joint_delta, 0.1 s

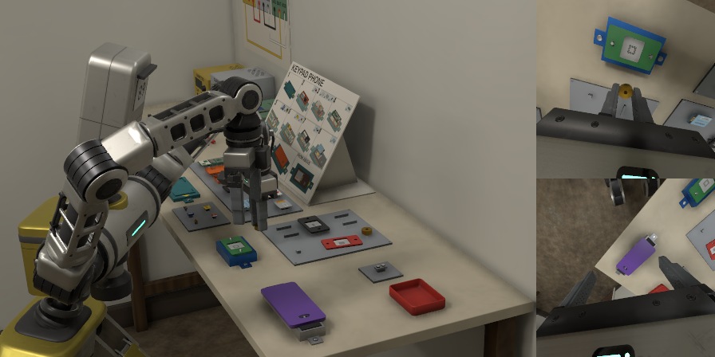R joints 153 21 -121 79 -34 102 -133, 386 -117 235, 0 0 -100, 0 100 0, 110. L joints 140 51 -114 124 123 -88 105, 323 187 59, 1 0 -100, -63 77 0, 23. Torso joints 221. Base. Camera 812 -1578 873, -24 90 -36, 97 24 -5

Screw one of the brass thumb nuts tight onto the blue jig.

L560500483578542532792477 B500500500
